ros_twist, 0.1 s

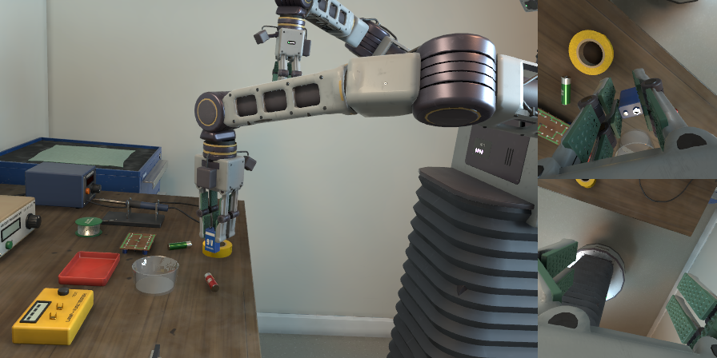R 562 -167 339, 0 0 -100, 0 -100 0, 112. L 695 72 80, -4 -2 -100, -81 59 2, 25. Camera 695 908 389, -11 -97 -23, -99 8 10

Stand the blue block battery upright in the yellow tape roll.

right_twist: {linear: {x: 0.000, y: -0.001, z: 0.000}, angular: {x: 0.00, y: 0.00, z: 0.00}}
right_gripper: {position: 0.112}
left_twist: {linear: {x: -0.044, y: -0.204, z: -0.001}, angular: {x: 0.02, y: -0.08, z: -0.20}}
left_gripper: {position: 0.000}
